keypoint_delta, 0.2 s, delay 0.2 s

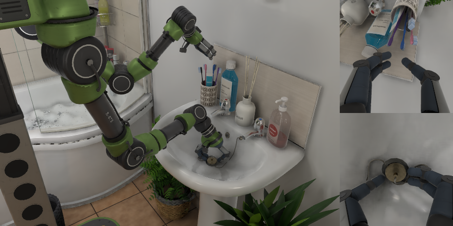R 166 853 1017, 7 100 4, -92 5 39, 43, tips 0 -31 129, 12 29 130, -12 29 130. L 164 473 1280, 65 75 14, -41 18 89, 22, tips 0 20 146, 12 -19 146, -12 -19 147. Camera 1582, -1 52 86, 100 2 0

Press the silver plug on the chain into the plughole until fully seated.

R499486500505501498497501502t500500500i500500500m500500500 L500500500498501504502499496t500499499i500500500m500500500
